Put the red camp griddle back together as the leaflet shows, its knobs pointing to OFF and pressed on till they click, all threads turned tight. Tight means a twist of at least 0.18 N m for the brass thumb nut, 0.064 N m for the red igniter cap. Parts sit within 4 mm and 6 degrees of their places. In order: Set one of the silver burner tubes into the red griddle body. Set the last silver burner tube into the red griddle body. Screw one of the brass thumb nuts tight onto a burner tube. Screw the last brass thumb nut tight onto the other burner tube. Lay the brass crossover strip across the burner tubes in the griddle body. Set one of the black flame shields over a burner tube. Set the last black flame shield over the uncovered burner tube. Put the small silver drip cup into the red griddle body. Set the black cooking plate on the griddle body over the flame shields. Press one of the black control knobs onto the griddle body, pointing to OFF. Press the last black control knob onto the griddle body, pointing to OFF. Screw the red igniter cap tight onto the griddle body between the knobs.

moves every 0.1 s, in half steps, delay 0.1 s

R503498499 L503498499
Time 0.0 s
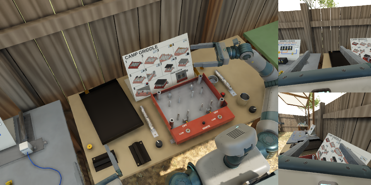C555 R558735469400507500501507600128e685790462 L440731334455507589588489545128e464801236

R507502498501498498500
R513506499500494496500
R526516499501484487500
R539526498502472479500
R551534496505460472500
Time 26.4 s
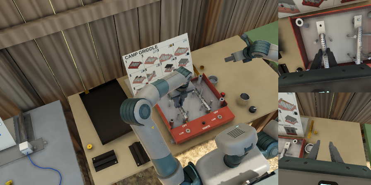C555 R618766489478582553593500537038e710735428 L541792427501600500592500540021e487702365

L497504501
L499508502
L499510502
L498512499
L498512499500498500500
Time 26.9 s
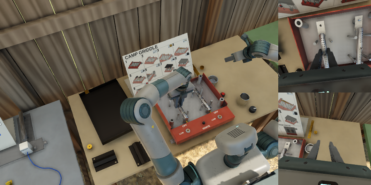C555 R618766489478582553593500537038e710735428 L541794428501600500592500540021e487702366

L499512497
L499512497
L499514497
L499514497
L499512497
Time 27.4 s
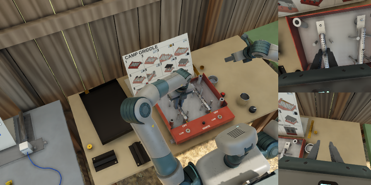C555 R618766489478582553593500537038e710735428 L541797428500600499591500541021e487703367

hold
hold
hold
hold
L499502497502500501510
L499502497502500501509
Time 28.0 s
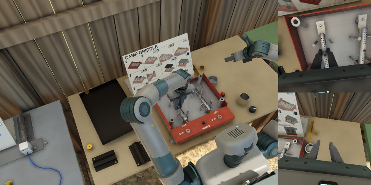C555 R618766489478582553593500537038e710735428 L541798428501600499591500541021e487704368

hold
hold
hold
hold
R493502502498494499500 L499488497
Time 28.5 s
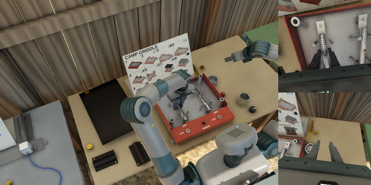C555 R618766489478582553593500537038e710735428 L541799428500600499591500541030e487703368

R487510506497488497500 L499476497
R474520511491476495500 L493456497
R463532518488462493503 L484444498502500501500
R452542524483444489500 L463434496506502502500
R444552528479428483500e451514556 L443430497511502504500
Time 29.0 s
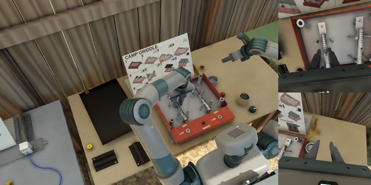C555 R614770492473585545586500551041e708736431 L539792428500600500591500540030e486703365

R444558530478418479500e432510564 L418436496516502508500e446502440
R441558531480414475504 L397446495520500510503e420522441
R445560532482412474500 L382454495524500511500e409530435
R447560533486412471500 L375460497528500511503e407536430
R450560534489412468500 L372460498529502513500e411538425
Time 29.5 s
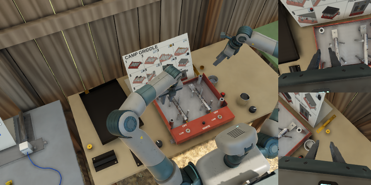C555 R601783499472595511538500593045e690739447 L518780428494599515592500540035e470705350

R455560534493412467503 L373462496529502513503e407554430
R455562534498414467500 L371460495529502513500e412558429
R458564537501416468500 L371462495529502513500e420556424
R461560534505428472500 L373462496529502513500e423564427
R469552531507440477500 L375464497529500513500e425574434
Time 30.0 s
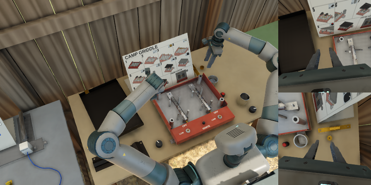C555 R592797507493600498479501598048e665742458 L491772427486592535593500538038e453716333

R478542524506458485500 L375466497528500511500e430576437
R485530516505474491500 L377468497526500510503
R493516508 L388474495522500511500
L406480494518500509500
R500502500500498500500 L431488495512500507500
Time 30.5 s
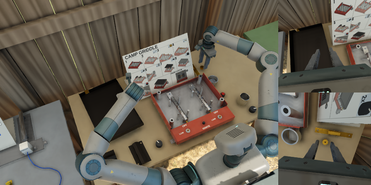C555 R589803510500600500460500592048e658744461 L469767426480584550593500537041e442728322

L452494496
L475498499
R503498499
hold
hold
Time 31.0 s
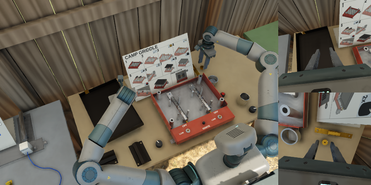C555 R589803511500600500459500591048e657744461 L461766426479582553593500537041e438735317

hold
hold
L503496499
R503498499 L504496500
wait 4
R504508500
R506516502502500501492
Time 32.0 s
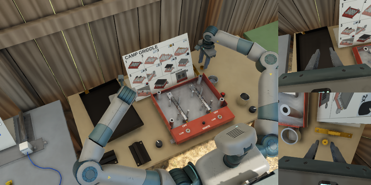C555 R589803511500600500459500591048e657745461 L461766426478582553593500537041e438734318

R506528502
R506532502502500501495
R504530501
R502524501
hold
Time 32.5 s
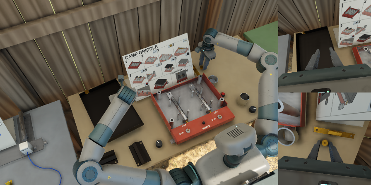C555 R589808511500600501459499591035e659747462 L461766426478582553593500537041e438734318

R503506499
hold
R503500499500500500484
hold
R501498498
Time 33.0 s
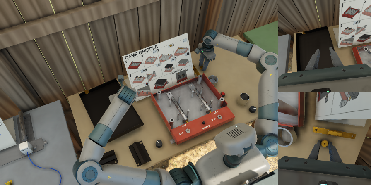C555 R590810511500600501459499591026e659748462 L461766426478582553593500537041e438734318

hold
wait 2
R501488496500494500500
R502476494500486500500
R501456487500470500500
R501438481500454500500
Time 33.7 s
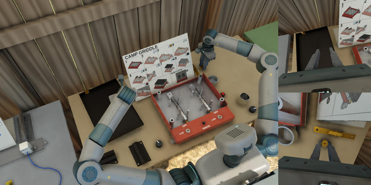C555 R590807511500600501453500588026e659747461 L461766426478582553593500537041e438734318

R499422470500434500500
R499412459500420500500
R496414445500410500500
R496422434498404499500e506472485
R491432424498402499500e506474485
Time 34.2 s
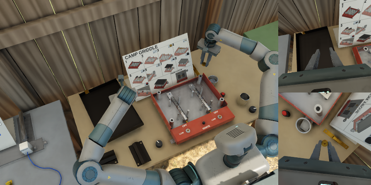C555 R589793504500600501417499556026e660743459 L461766426478582553593500537041e438734317

R487442418498402499500e505478487
R481452411498400499500e504486491
R475464409498400499500e500492496
R470476407498400499500e492496499
R463486408500402500500e486488497
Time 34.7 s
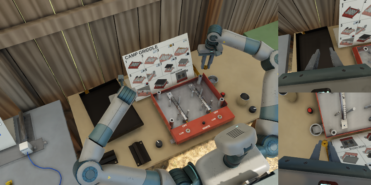C555 R585782485500600500402500481026e662738457 L461766426478582553593500537041e438734318

R453498411500402500500e478484496
R446510419498402499500e468490500
R439524431498404499500e455506511
R435536445498410499500e447522520
R438542461499424502500e446528522
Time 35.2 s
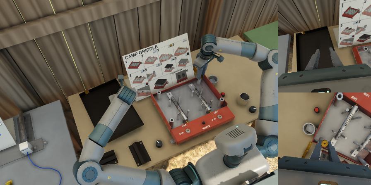C555 R575784470500600500432500427026e657736456 L461766426478582553593500537041e438734318

R444544474499440502500e451530522
R458536486499460502500
R473528492500476500500
R486516497
hold
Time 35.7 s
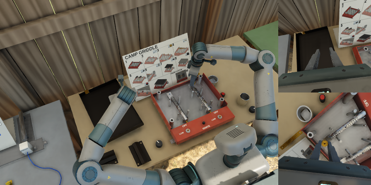C555 R565792465500600500462500408026e648741460 L461766426478582553593500537041e438734318

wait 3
R502500501
R501502503
R500506504
R500508504
R501510503
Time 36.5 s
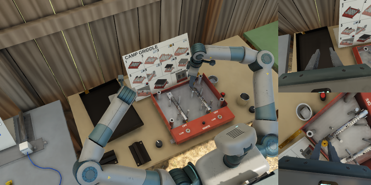C555 R564793466500600500462500407026e647742460 L461766426478582553593500537041e438734318

R502510501
R503510499
R503510499
R503510499
R503508499
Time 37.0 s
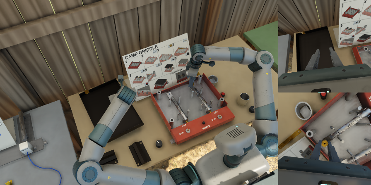C555 R564795466500600500462500407026e647743461 L461766426478582553593500537041e438734318

hold
R503502499
L503498499
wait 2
R503502499500524500500
R503502499500550500500e502488494
R503502499500588500500
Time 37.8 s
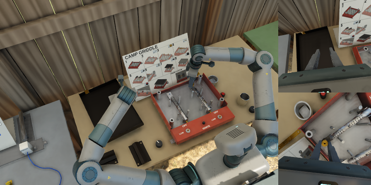C555 R564796466500600500457500410025e648743461 L461766426478582553593500537041e438734318

R503502499500614500500e504470484
R503502499500632500500
R501502496500638500500e501464481
R501502496500640500500
R500502496500640500500e498460478
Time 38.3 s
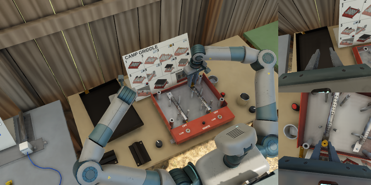C555 R565796467500600500404500471025e649736457 L461766426478582553593500537041e438734318

R498502495500640500500
R498502495500640500500e495458474
R495502496499642502500
R496502499501642503500e494458472
R494502498501642503500
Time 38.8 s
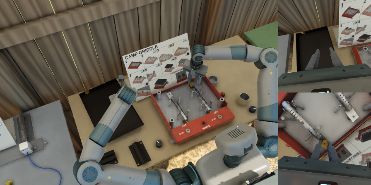C555 R565796466501600499423501564024e648727452 L461766426478582553593500537041e438734318

R494502500502642501500e487454467
R494502500502642501500
R494502500502642501500e482452463
R493502502502640501500
R493502502502640501500e476450456
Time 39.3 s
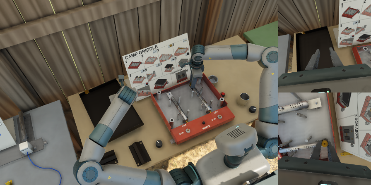C555 R565796466501600499513501599024e646718445 L461765426478582553593500537041e438734318

R493502502504640501500
R492502503504642501500
R494502504504642501500e466452450
R494502504504642501500
R494502504502642501500
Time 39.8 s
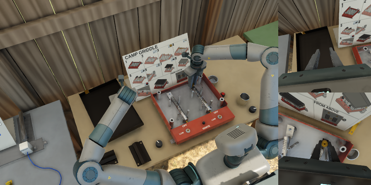C555 R565796466500600499590500543024e641708435 L461766426478582553593500537041e438734318

R496502505503642499500e450454442
R496502505503640499500
R496502505503638499500e460472459
R498502506503636499500e477488481
R498502506503634499500e491500496
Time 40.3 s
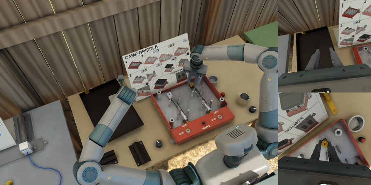C555 R565796466500600499586499448024e634701426 L461766426478582553593500537041e438734318

R498502506502620501500e501506509
R499502504502600501500e508512518
R499502504502568501500e510512519
hold
hold
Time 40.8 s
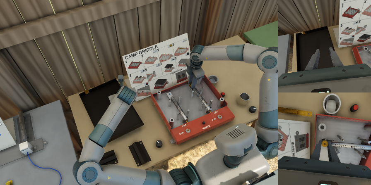C555 R564796466500600499530499405024e635702428 L461766426478582553593500537041e438734318

hold
R499502504502502501500
hold
R503498499500500500500
hold
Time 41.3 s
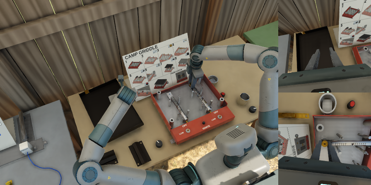C555 R564796466500600499527499404024e635702428 L461766426478582553593500537041e438734318

hold
hold
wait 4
R503498499500500500510
R503498499500500500508
hold
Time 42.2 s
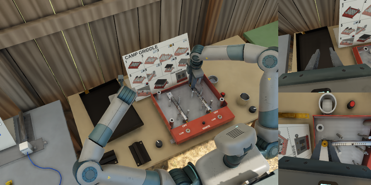C555 R564796466500600499527499404033e636702428 L461766426478582553593500537041e438734318

hold
hold
R503490499502490501500e508510512
R499482502502478501500e521522529
R500482500502448501500e541550561
R501488503500422500500e549570583
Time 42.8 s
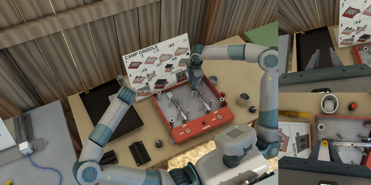C555 R564794466500600500538500407032e639705431 L461766426478582553593500537041e438734318

R504496501500406500500e543570577
R503498503500402500500
R503498499500390500500
R503498499500372500500
R502498501499356502500
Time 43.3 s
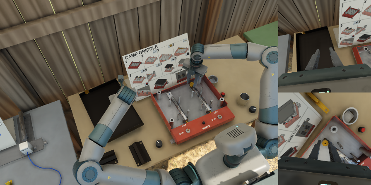C555 R564794466501600500591499458032e646717444 L461766426478582553593500537041e438734317

R502500501499348502500e514552542
R502498501499346502500
R503498499502346501500
R503498497500348500500
R503500499500348500500e503546531
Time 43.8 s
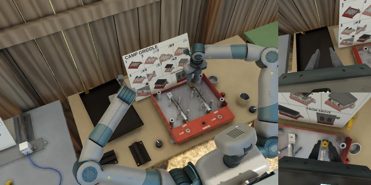C555 R564794466500600500586500552032e648725451 L461766426478582553593500537041e438734318

R503500499500354500500e500534522
R503498499500362500500
R503498497500364500500
R503498499500358500500e497540525
R503500499500352500500
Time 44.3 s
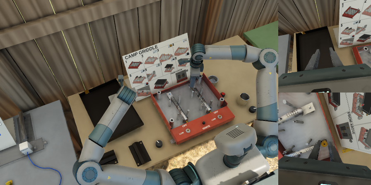C555 R564794466500600500490500600032e648735457 L461766426478582553593500537041e438734317

R503500499500348500500
R501500498500346500500e493544523
R503498499500346500500
R503498499500346500500
R502498501500346500500e489540517
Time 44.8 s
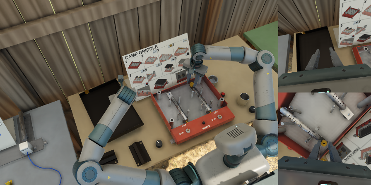C555 R564794466500600500407500537032e648743461 L461766426478582553593500537041e438734317

R503500499500346500500
R503498499500346500500
R501502498500358500500e492520510
R503508499500378500500e497504503
R503512499500412500500
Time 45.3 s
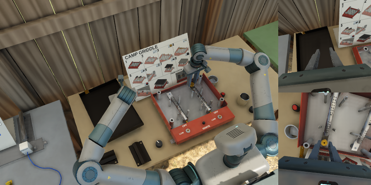C555 R564794466500600500421500439032e646749464 L461766426478582553593500537041e438734317

R503514497500450500500
R503512499
hold
R503502499500500500487
hold
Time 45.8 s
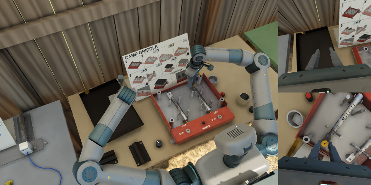C555 R564797466500600500436500423028e647750464 L461766426478582553593500537041e438734317

hold
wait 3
R501498498500524500500
R501498498500552500500
R501498498500590500500e504478491
R501498496500616500500
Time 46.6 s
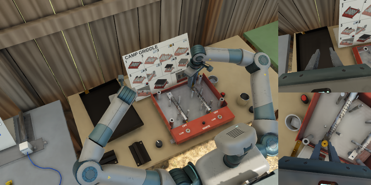C555 R564797467500600500424500435026e647749464 L461766426478582553593500537041e438734317

R501498496500632500500
R500498496500640500500e504466484
R500498496500642500500
R498498495500642500500
R497498497500642500500e498462482
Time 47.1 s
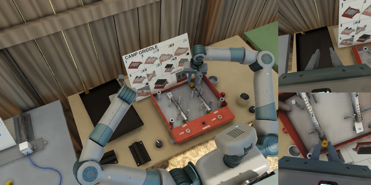C555 R565797467500600500405500532026e649742460 L461766426478582553593500537041e438734318

R495498496500642500500
R495498496500642500500
R493498497499642502500e496458477
R492498499501644503500
R492498499501644503500
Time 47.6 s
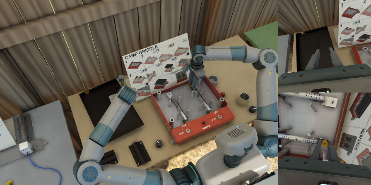C555 R565797466501600499466501594026e649735457 L461766426478582553593500537041e438734318

R495498502502644501500e493458474
R495498502502642501500
R495498502502642501500
R495498502502642501500e487454467
R495498502502644501500
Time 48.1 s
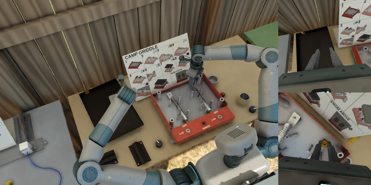C555 R565797466501600499570500572024e648724450 L461766426478582553593500537041e438734318

R497498503502644501500
R497498503502644501500e480450458
R497498503502642501500
R497498503503642499500
R497498503503642499500
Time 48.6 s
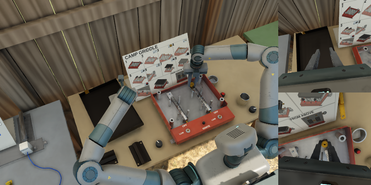C555 R565797466500600499598500479024e645714442 L461766426478582553593500537041e438734318

R497498503503644499500
R497498503503640499500
R497498503503624499500e475472471
R497498503503600499500e491496496
R497498503502564501500
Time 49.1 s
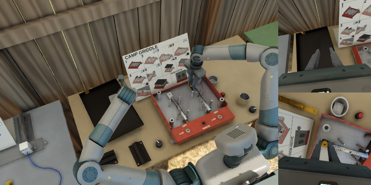C555 R565797466501600499543499410024e640707435 L461766426478582553593500537041e438734318

hold
hold
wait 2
R501498498500500500500
hold
hold
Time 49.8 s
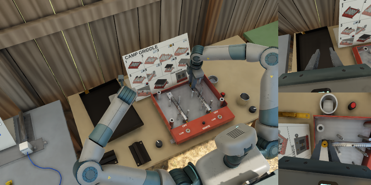C555 R565797466501600499529499404024e641708435 L461766426478582553593500537041e438734318

hold
R503498499
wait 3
R503498499500500500510
R501498498500500500508
hold
